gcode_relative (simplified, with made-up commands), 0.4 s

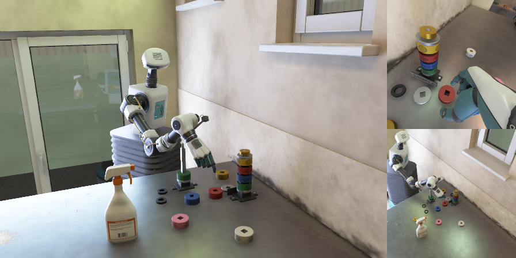R 696 -349 126, 14 35 -93, 86 -51 -6, 37, tips 16 11 124, 15 84 126, 6 43 74, -10 40 66, -21 39 60. Base. Camera 1416 -1449 665, -57 78 -27, 81 58 -3

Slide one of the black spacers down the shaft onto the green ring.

G91 G1 X31.3 Y75.0 Z-22.1 A0.6 B-2.7 C-16.0 S39.5
